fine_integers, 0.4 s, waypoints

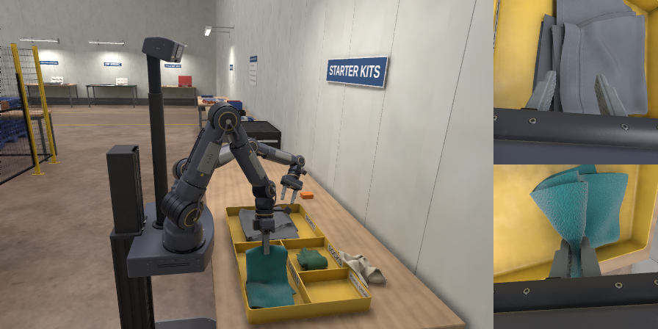R 358 -224 957, 0 -32 -95, -1 -95 32, 11. L 578 247 940, -36 -57 -74, -90 0 44, 49. Base. Camera 121 -1178 1594, 16 94 -30, 99 -16 2
35835,-22407,95678,28126,-86,41,1119,57784,24672,93964,18191,-15710,1370,4920,0,0,0

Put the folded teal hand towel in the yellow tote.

35884,-16202,90546,26607,5,32,611,57790,24694,93957,18189,-15708,1369,4920,0,1,0
